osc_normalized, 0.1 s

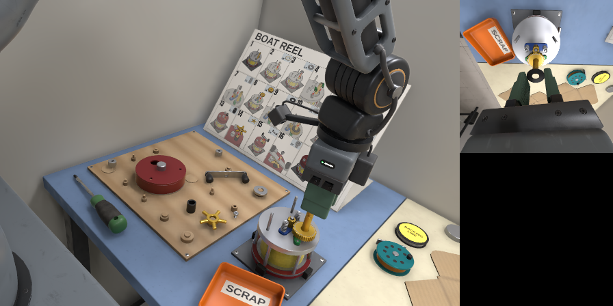R 486 -148 144, 0 0 -100, 99 16 0, 28. Base. Camera 58 -277 455, 70 49 -52, 64 -75 15

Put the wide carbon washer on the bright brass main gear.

[-0.002, 0.000, -0.014, 0.000, 0.000, 0.000, 0.47, 0.000, 0.000, 0.000]
